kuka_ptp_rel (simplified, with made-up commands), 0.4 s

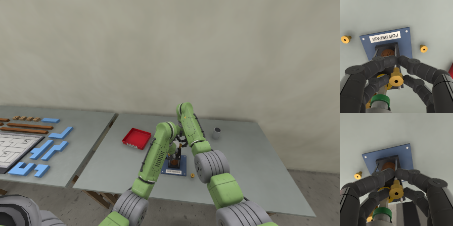R joints -18 37 35 27 135 132 -109, 608 -17 185, -12 2 -99, -20 -98 0, 0, tips 19 -10 143, 18 5 142, -18 17 146, -18 -18 146. L joints -19 -3 49 74 119 148 37, 511 56 185, 12 -2 -99, 20 98 1, 0, tips 18 9 143, 18 -6 142, -18 -17 146, -18 18 146. Torso joints 840. Base. Camera 121 8 847, 76 7 -64, 10 -100 0

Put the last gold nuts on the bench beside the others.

R: PTP_REL {A1 4.81, A2 -12.17, A3 9.06, A4 7.49, A5 -3.20, A6 6.38, A7 8.50}
L: PTP_REL {A1 6.71, A2 -8.97, A3 6.64, A4 1.93, A5 3.80, A6 -0.65, A7 -22.33}
